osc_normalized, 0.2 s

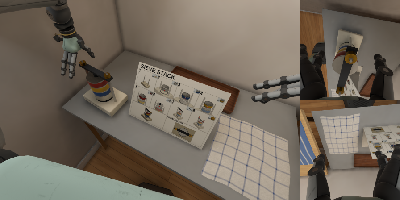R 403 -298 394, 1 0 -100, 24 97 0, 126, tips 0 -76 145, 23 103 129, 0 74 146, -23 103 129. L 598 474 242, 0 0 -100, 98 -18 0, 126, tips 0 74 145, 23 -102 129, 0 -74 147, -23 -102 129. Base. Camera 127 18 688, 59 14 -80, 24 -97 0

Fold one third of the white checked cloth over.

[0.001, 0.003, 0.000, 0.000, 0.000, 0.000, -1.00, 0.000, 0.000, 0.000, 0.000, 0.000, 0.000, 0.000, 0.000, 0.000, 0.000, 0.000, 0.000, -0.016, -0.047, 0.167, 0.002, -0.011, 0.000, -0.87, 0.000, -0.058, 0.003, 0.000, 0.000, 0.000, 0.000, 0.044, 0.000, 0.000, 0.000, 0.000, 0.000, 0.000, 0.000]
